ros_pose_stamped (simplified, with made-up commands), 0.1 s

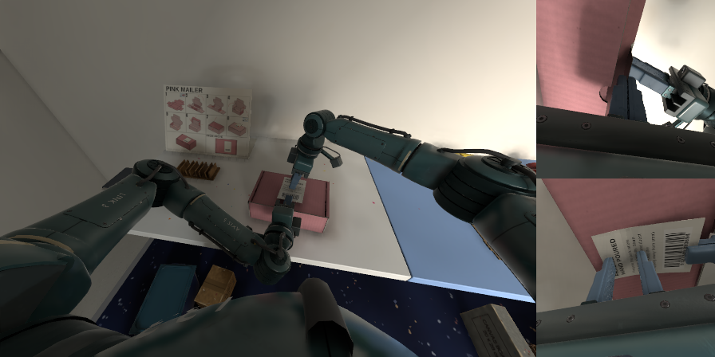R 547 33 95, 0 21 -98, -100 3 1, 30. L 463 39 93, 98 -3 -17, 17 1 98, 0. Base. Head 13 42. Camera 110 19 494, 72 17 -67, 23 -97 0
right_pose: {position: {x: 0.5471, y: 0.0334, z: 0.0952}, orientation: {x: -0.693, y: 0.713, z: 0.076, w: 0.074}}
right_gripper: {position: 0.0301}
left_pose: {position: {x: 0.4634, y: 0.0388, z: 0.0927}, orientation: {x: 0.545, y: 0.538, z: 0.443, w: 0.467}}
left_gripper: {position: 0.0001}
base: {forward: 0.0000, left: 0.0000, turn_left: 0.000}
head: {pan: 0.228, tilt: 0.734}

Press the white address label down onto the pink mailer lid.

right_pose: {position: {x: 0.5472, y: 0.0334, z: 0.0859}, orientation: {x: -0.693, y: 0.713, z: 0.074, w: 0.075}}
right_gripper: {position: 0.0298}
left_pose: {position: {x: 0.4642, y: 0.0383, z: 0.0964}, orientation: {x: 0.540, y: 0.538, z: 0.442, w: 0.473}}
left_gripper: {position: 0.0000}
base: {forward: 0.0001, left: 0.0001, turn_left: 0.000}
